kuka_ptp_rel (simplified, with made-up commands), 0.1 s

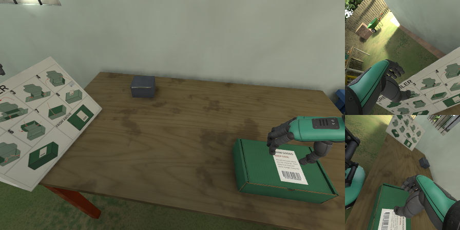R joints 121 106 -119 128 107 -63 -44, 339 -305 968, 0 0 -100, 47 88 0, 55, tips 15 12 124, 21 82 125, 4 81 125, -12 82 121, -27 85 109. L joints 83 58 -52 67 40 -104 69, 553 542 1095, -3 -8 -100, -24 -97 9, 50, tips 15 -14 124, 21 -80 125, 4 -79 126, -13 -79 122, -27 -82 110. Torso joints 277. Base. Head 0 40. Camera 124 -2 1334, 71 0 -71, 0 -100 0

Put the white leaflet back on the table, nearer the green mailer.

R: PTP_REL {A1 -0.01, A2 0.23, A3 0.00, A4 -0.11, A5 0.13, A6 -0.10, A7 -0.34}
R: GRIP(54.9)
L: PTP_REL {A1 0.01, A2 0.06, A3 0.01, A4 0.40, A5 0.00, A6 -0.26, A7 0.19}
L: GRIP(49.8)
